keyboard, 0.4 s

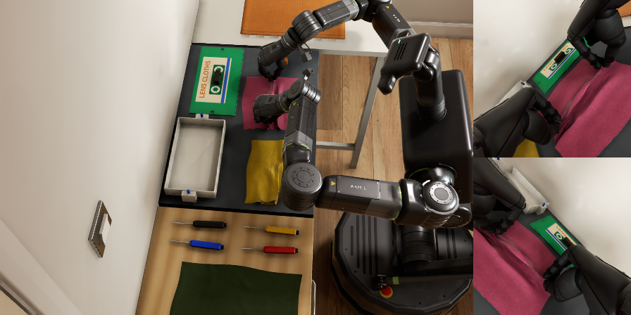R 59 1368 1208, -3 100 -1, -99 -4 -12, 0, tips 16 32 123, 23 45 124, 7 44 124, -10 43 56, -22 42 51. L 43 1381 1048, -6 100 3, 92 7 -39, 0, tips 16 -33 123, 24 -45 124, 6 -45 123, -9 -40 63, -21 -39 57. Base. Camera 1399, -3 84 55, 100 4 0

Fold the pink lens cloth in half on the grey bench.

R> a5 r20 e1 j2 L> a6 r31 w2 thumb 0 -2 -1 middle -1 3 0 ring 0 0 -3 little 0 -1 -2
